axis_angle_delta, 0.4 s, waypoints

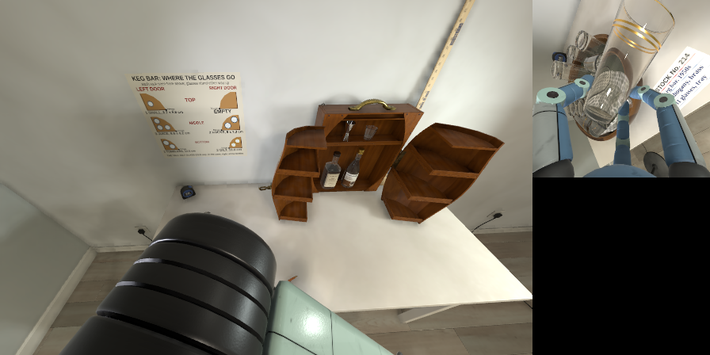R 264 369 131, 73 3 -69, -68 -11 -72, 43, tips 0 -50 148, 15 12 148, -14 13 150. Base. Head -3 43. Camera 53 206 784, 73 -4 -68, -5 -100 0

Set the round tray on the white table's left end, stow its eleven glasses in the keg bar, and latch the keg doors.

position: 1.4 1.6 0.0; rotation: -0.67 0.72 0.17 15.8; gripper: 2.8; thumb: 0.0 1.9 -0.2; index: -0.6 -1.7 -0.6; middle: 0.5 -1.2 -0.4
base: 0.0 0.0 0.0
